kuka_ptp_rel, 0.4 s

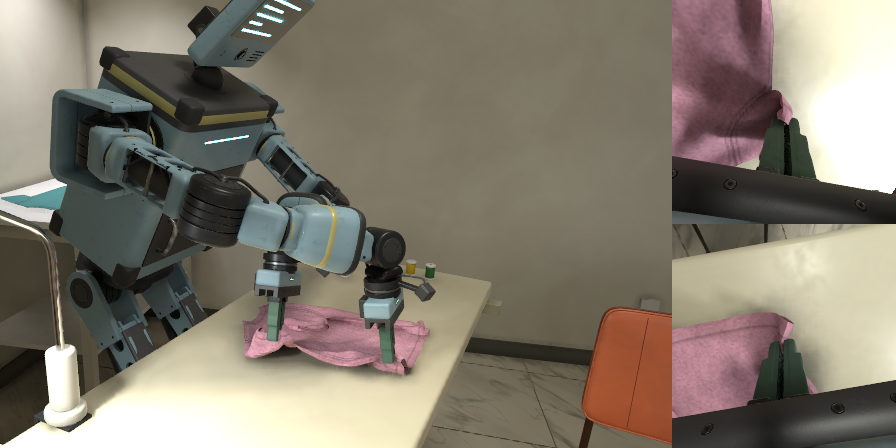R joints 106 23 -100 74 -104 70 -128, 613 -143 795, 17 -2 -99, 6 -100 3, 2. L joints 85 -12 -79 79 52 -81 89, 407 -210 818, 9 -31 -95, 5 -95 31, 3. Torso joints 413. Base. Camera 857 -1044 1303, -36 89 -27, 92 39 5

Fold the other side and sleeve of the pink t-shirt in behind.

R: PTP_REL {A1 1.47, A2 -2.33, A3 -1.48, A4 0.58, A5 -2.46, A6 2.55, A7 2.92}
R: GRIP(0.0)
L: PTP_REL {A1 0.26, A2 5.08, A3 2.11, A4 7.50, A5 3.11, A6 -0.62, A7 -4.11}
L: GRIP(0.0)
